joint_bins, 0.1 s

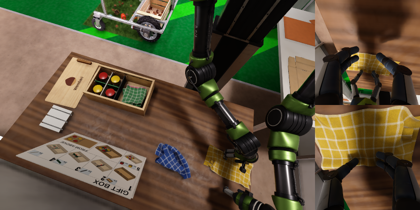R joints -51 16 70 24 -53 133, 410 223 31, 9 -1 -100, -4 -100 1, 40, tips 0 -29 145, 12 27 147, -12 28 146. L joints 7 26 63 35 -104 92, 563 231 68, -24 7 -97, -1 -100 -7, 40, tips 0 29 145, 12 -28 147, -12 -28 147. Torso joints 718. Base. Camera 618 -184 813, -41 -8 -91, -35 94 7

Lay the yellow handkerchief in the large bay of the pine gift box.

129 129 125 131 128 128 80 128 128 128 128 128 128 128 128 128 128 128 128 128 128 128 79 128 128 128 128 128 128 128 128 128 128 128 128 128
